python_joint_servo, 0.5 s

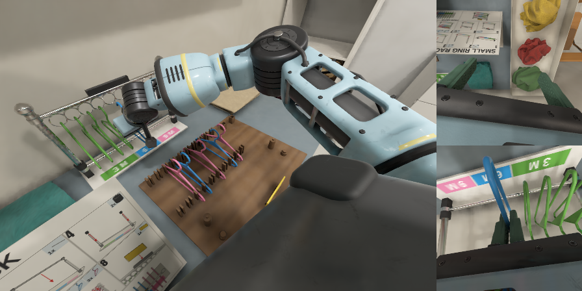R joints 129 21 -113 83 65 -48 64, 697 -81 160, 62 14 -77, -23 97 0, 5. L joints 47 124 12 106 132 -108 21, 314 443 461, 0 0 -100, 0 100 0, 110. Torso joints 376. Base. Head -37 47. Camera 189 -49 537, 54 -41 -73, -61 -80 0
right.servo_j([2.255, 0.361, -1.975, 1.440, 1.141, -0.845, 1.117])
right.gripper.move(0.005)
left.servo_j([0.828, 2.161, 0.212, 1.851, 2.303, -1.879, 0.367])
left.gripper.move(0.110)
torso.move(0.376)
base.move(0.000, 0.000, 0.000)
head.move(-0.651, 0.819)

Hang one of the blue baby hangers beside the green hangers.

right.servo_j([2.164, 0.206, -1.946, 1.071, 1.291, -0.773, 0.868])
right.gripper.move(0.000)
left.servo_j([0.826, 2.157, 0.207, 1.857, 2.299, -1.874, 0.369])
torso.move(0.378)
